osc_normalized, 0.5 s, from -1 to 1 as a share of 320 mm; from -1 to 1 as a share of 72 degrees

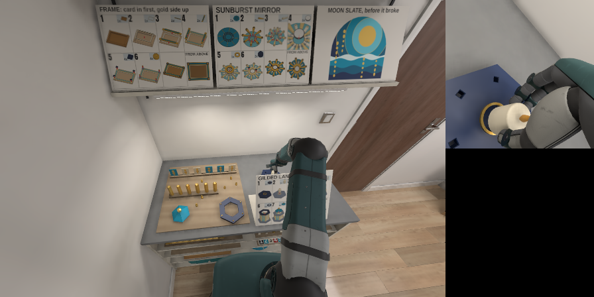R 655 -170 902, -22 -14 -97, 97 -2 -22, 31, tips 15 24 124, 24 70 125, 6 70 125. Base. Camera 23 173 1706, 74 1 -68, 1 -100 0

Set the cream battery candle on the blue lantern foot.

[0.003, 0.000, -0.045, 0.002, -0.045, -0.031, 0.66, 0.000, 0.000, 0.000, 0.000, 0.000, 0.000, 0.000, 0.000, 0.000, 0.000, 0.000, 0.000]
